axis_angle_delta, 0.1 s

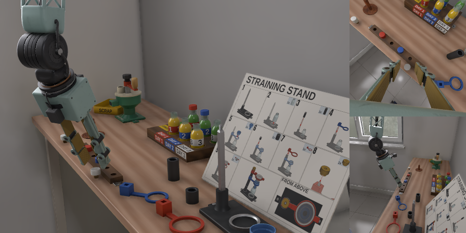R 588 376 63, 34 23 -91, 56 -83 0, 55. Base. Camera 230 -920 554, 40 87 -28, 90 -43 -5

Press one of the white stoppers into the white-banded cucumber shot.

position: 0.1 0.1 -1.5; rotation: 0.50 -0.86 -0.01 0.6; gripper: 1.5
base: 0.0 0.0 0.0
